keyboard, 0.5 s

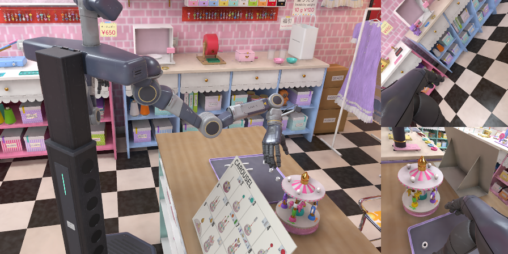R 393 706 1161, 35 91 -22, -53 0 -85, 96, tips 16 -12 123, 21 106 124, 4 106 126, -12 107 122, -28 105 102. L -466 640 1750, 0 100 -1, -16 -1 -99, 96, tips 15 12 123, 21 -106 124, 4 -106 125, -13 -107 122, -28 -104 102. Base. Camera 858, 1 44 90, 100 -3 0

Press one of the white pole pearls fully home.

esc
